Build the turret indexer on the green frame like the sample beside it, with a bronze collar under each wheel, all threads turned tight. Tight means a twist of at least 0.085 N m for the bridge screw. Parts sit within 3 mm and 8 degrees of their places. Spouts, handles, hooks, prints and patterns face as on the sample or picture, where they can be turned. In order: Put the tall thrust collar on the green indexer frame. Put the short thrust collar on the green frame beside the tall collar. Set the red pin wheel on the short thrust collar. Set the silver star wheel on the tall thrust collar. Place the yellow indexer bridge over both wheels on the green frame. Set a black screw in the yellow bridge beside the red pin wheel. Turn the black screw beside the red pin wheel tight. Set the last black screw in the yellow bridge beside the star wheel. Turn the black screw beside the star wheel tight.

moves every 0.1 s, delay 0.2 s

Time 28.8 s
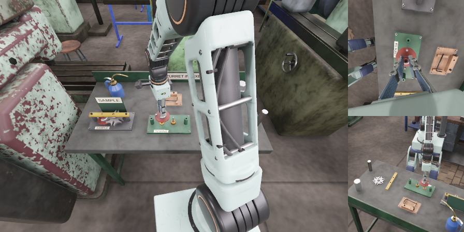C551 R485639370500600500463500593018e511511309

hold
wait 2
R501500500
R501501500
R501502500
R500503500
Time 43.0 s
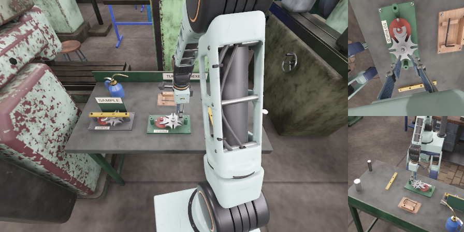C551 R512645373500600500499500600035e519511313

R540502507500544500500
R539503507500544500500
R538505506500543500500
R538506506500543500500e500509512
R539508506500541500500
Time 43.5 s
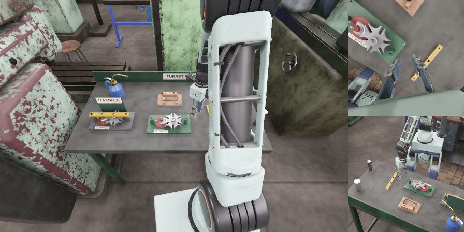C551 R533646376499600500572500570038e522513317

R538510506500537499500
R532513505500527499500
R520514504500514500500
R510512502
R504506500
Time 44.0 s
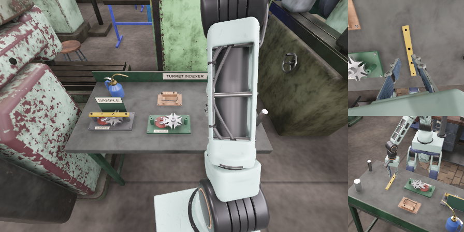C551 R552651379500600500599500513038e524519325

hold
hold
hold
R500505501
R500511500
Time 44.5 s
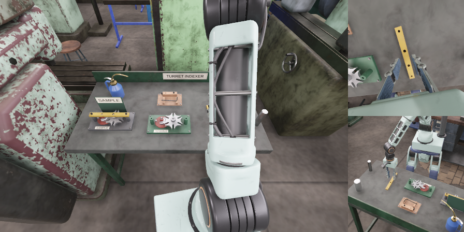C551 R554654379500600500599500511038e525520326

R500516500
R500517500499500500500
R500514500
R500509501
R500504500
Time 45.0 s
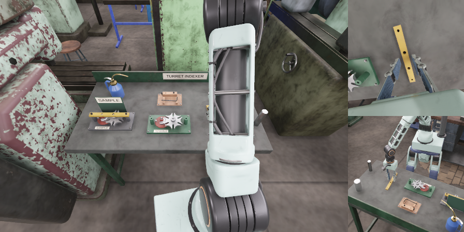C551 R554661379500600499599500512038e526524330

hold
hold
R500500500500500500472
hold
hold
hold
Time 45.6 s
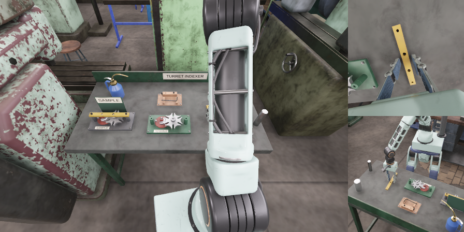C551 R554662379500600499599500512036e526525331

hold
hold
hold
hold
hold
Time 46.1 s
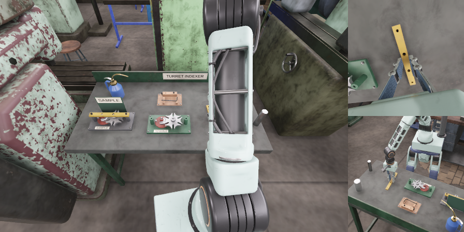C551 R554662379500600499599500512022e526525331

hold
R500492500
R498483499
R491472498501502499500
R482466497500505499500
R474469497500514500500
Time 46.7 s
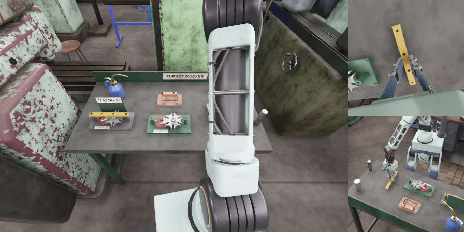C551 R552656379500600500599500510022e524521326

R469477496500524501500
R467485495500531501500
R467489495499532500500e471497488
R466493495500533500500
R466495496500533500500
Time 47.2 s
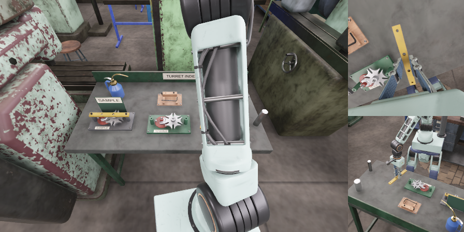C551 R536645377500600500594500467022e512515317

R467496495500533501500
R466497495500533501500
R466498495500533500500
R466498495500533500500
R467499495500532501500
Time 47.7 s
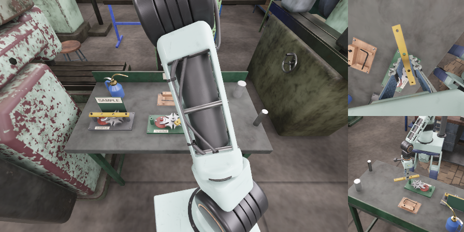C551 R518643374500600500557500418022e498515310

R467499495500532501500e473506488
R465499495500529500500e472508487
R465500495500523500500
R472502495500514500500
R481503497
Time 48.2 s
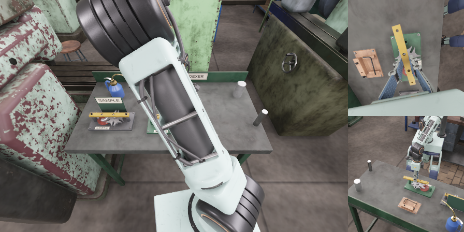C551 R500643371500600500506500400022e485519303

R490502499
hold
hold
hold
hold
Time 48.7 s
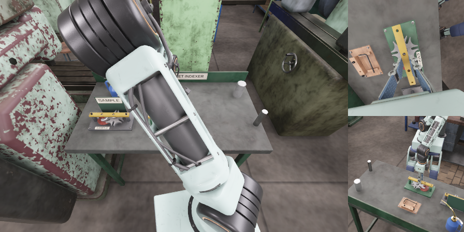C551 R494644370500600500501500400022e482520302

R501500499500501500500
R501502499
R501503500
R500504500
R500504500
R500504500
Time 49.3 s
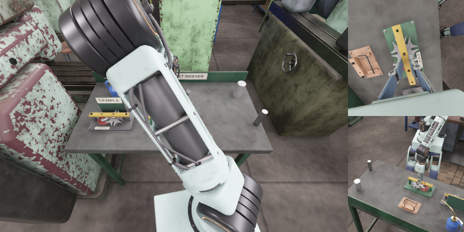C551 R495646370500600500500500400022e482520303

R500504500
R500504500
R500504500
R500503500
R500504500
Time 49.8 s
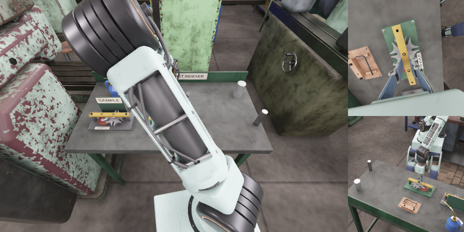C551 R495648370500600500500500400022e481521304

R500499500
hold
hold
hold
hold
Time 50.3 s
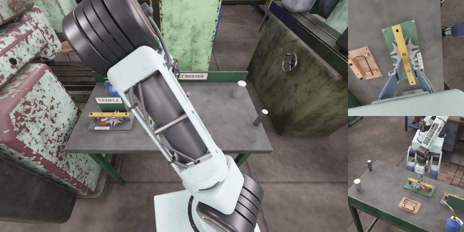C551 R495648370500600500500500400022e482521304

hold
R500500500500500500511
hold
hold
hold
R500499500
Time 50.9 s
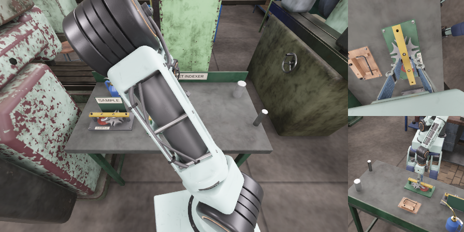C551 R495648370500600500500500400033e482521304

R500493501
R499487505
R496485519500497500500
R493488533499492500493
R491494541499479500500
R491498542500465500500
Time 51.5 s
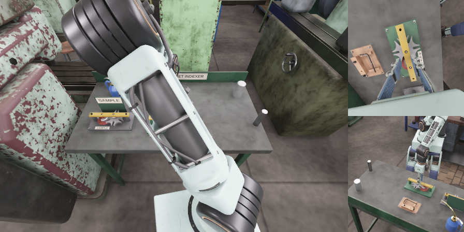C551 R493643376500600500504500400033e482522307

R491501540501459500500
R491503539501457500500
R491505539501457501500
R492505540501457501500e510522528
R492505539501457500500
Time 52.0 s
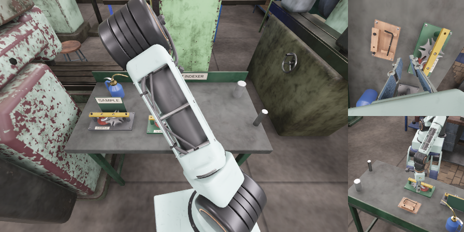C551 R488643398501600499565499424026e487532323

R491507539501458500500
R492508538501463501500
R492509537501469501500
R493510528501481501500
R496510517501493500500
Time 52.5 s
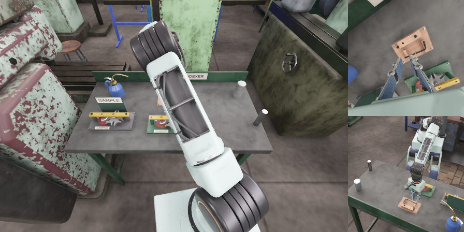C551 R484646419500600499599500489026e493549338

R498506508
hold
hold
hold
R500508500500500500500
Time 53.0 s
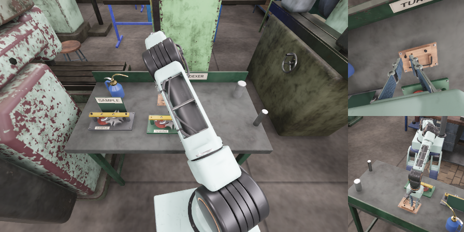C551 R482650425500600500600500501026e494555342

R500515501
R500517501
R500513501500500500500
R500507500
hold
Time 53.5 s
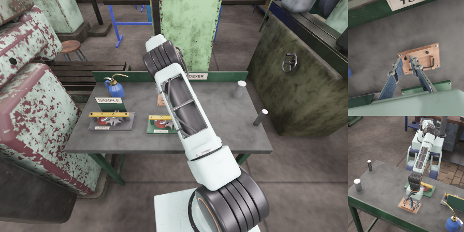C551 R482655425500600500600500501026e494558343

hold
R499500500500500500475
hold
R500500500
hold
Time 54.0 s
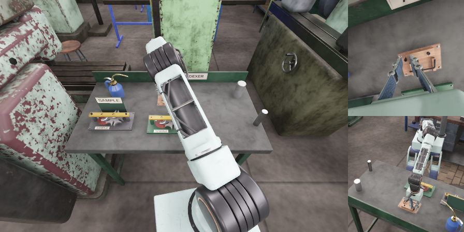C551 R482657425500600500600500501019e494558343

hold
hold
hold
hold
R501492500
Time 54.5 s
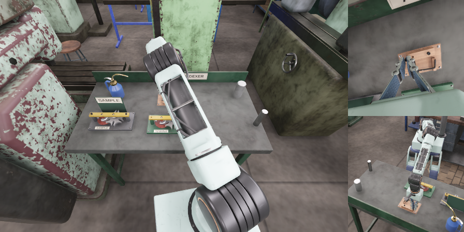C551 R482657425500600500600500501008e494558343

R500484498500499500500
R498481486500491499500
R495484474500482499500
R493488470500470500500
R495492474500461500500e499472484
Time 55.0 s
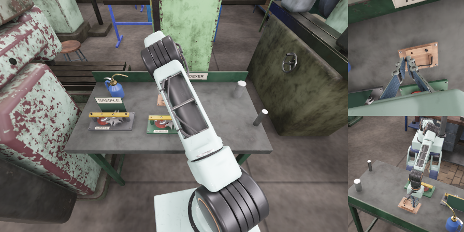C551 R481650420501600500599499514008e493549338

R496495478499457500500
R496495479499456499500
R496495479500456500500
R496495478500456500500
R496495478500456500500
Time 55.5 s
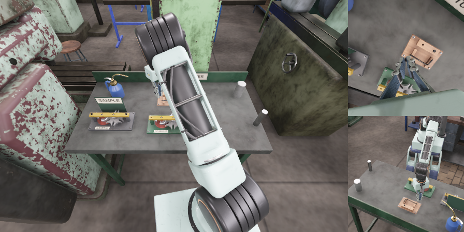C551 R479647407500600500560499580008e495536331

R496495479500456500500
R496495479500456500500
R496496478499456500500
R496496478499456500500
R496496479500456500500e509488490
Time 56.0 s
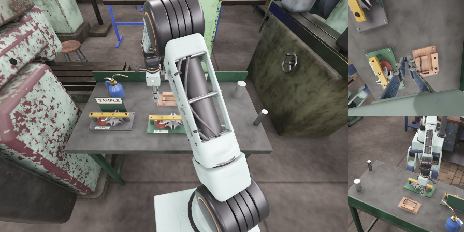C551 R476644395500600500482500598008e502526326

R495495479500456500500
R495496478500456499500
R497497479500456499500
R496497478499457500500
R495496475499458500500
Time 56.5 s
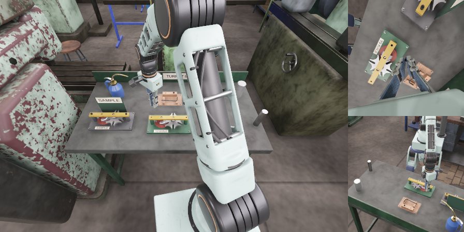C551 R474642384500600501415500553008e507520321

R495497473500463500500
R495499475500477500500
R497501481499491500500
R498501490
hold
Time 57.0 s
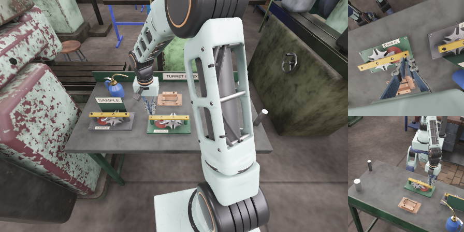C551 R472641371500600500400500502008e512515316

hold
R500500500500500500500
hold
R500501501
R500503501
R500505501
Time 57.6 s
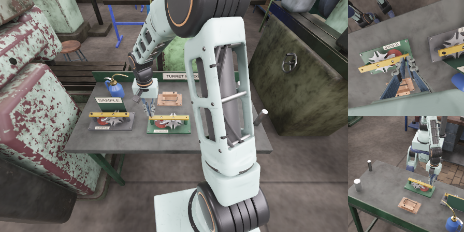C551 R472641370500600500400500502008e512515316

R500505500
R500505500
R500506500
R500506500
R500505500
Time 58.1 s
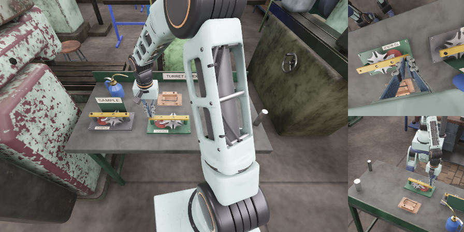C551 R472644370500600499400500502008e511516318

R500505500
R500505500
R500500500
hold
hold
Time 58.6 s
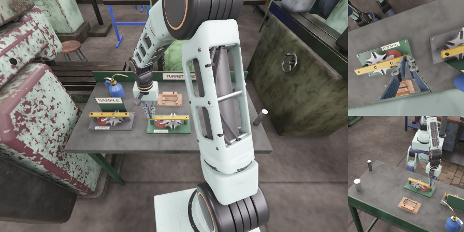C551 R472645370500600500400500502008e511516318

hold
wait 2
R500500500500507500500
R500500500500517500500
R500500499500532500500
R500500499500545500500
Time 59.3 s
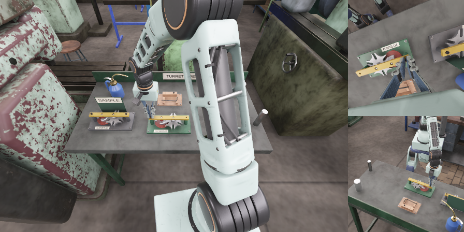C551 R472645370500600500401500514008e510516318

R500500499499551500500
R500500500499552500500
R500500500500552500500
R500500500500552500500
R499500500499552500500e484501492
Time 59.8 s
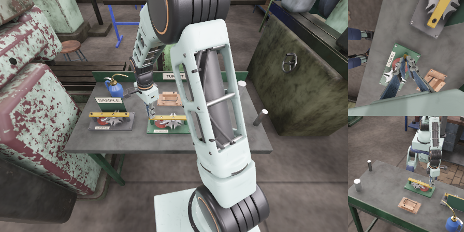C551 R472645370500600500451500587008e504516314

R499500500499553500500
R499500500499552500500
R499500500499552501500
R499500500500552501500
R499500500500552500500
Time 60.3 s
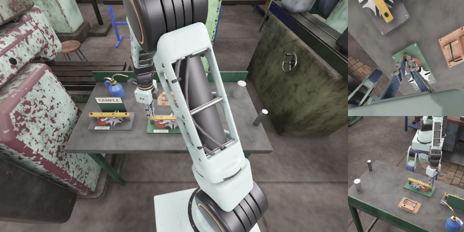C551 R472645370500600500545501589008e496516310

R499500500499553500500
R499500500500552501500e484503492
R499501500500551501500
R499501500500552500500
R499501500500552500500
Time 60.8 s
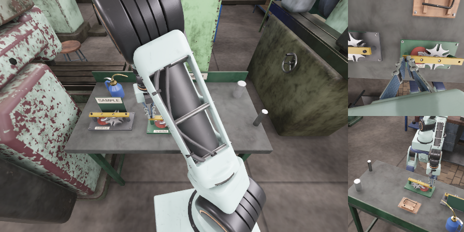C551 R472645370500600500599500513008e488518306

R500501500500553501500
R500501500500553501500e483507491
R500501500500553500500
R500501500500552500500
R500501500500552501500
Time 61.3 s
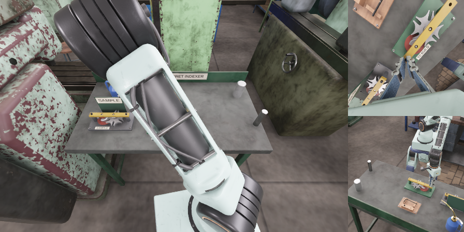C551 R472645370500600501565501424008e479521301

R500501500500552500500
R500501500499551500500
R500501500499552500500e481514492
R500501500500549500500
R500501500500531500500
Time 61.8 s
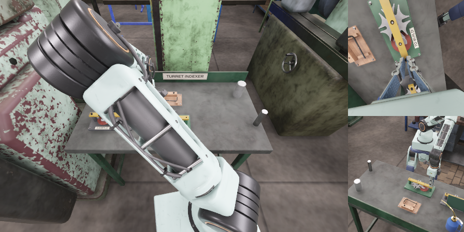C551 R472645370501600500474501403008e470527297

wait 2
R500501500500500500500
hold
R500501500500499500510
R500501500500492500509
R500501500500483500500
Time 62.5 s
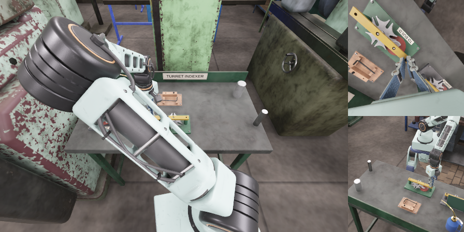C551 R472645370501600501449501414008e468529296

R500500500500468500500
R500499500500455500500
R500499500500448500500
R501500500500447500500e516490507
R500500500500448500500
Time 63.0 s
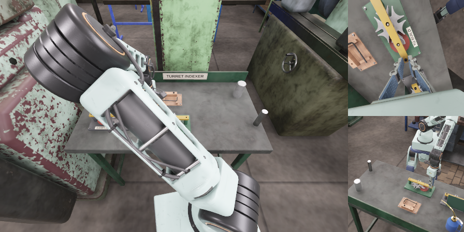C551 R472645370501600501511501401017e474524298

R500500500500448500500
R500500500500448500500
R500500500500448500500
R500499500500449500500
R500499500500449500500
